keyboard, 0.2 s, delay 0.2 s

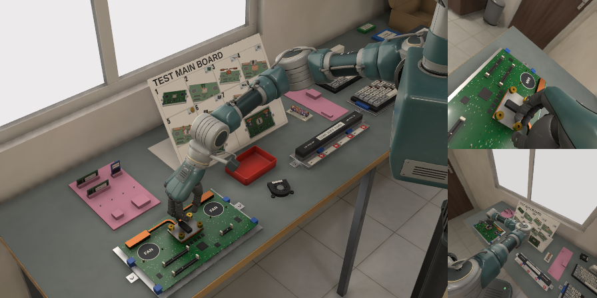R -89 946 925, 7 99 7, -76 10 -65, 15, tips 14 31 124, 24 60 124, 6 62 125, -10 42 58, -22 41 52. Base. Camera 1802, 0 63 78, 100 0 0

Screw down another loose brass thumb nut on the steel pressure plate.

> q20 thumb 0 0 1 index 0 1 1 ring 0 0 1 little 0 0 2
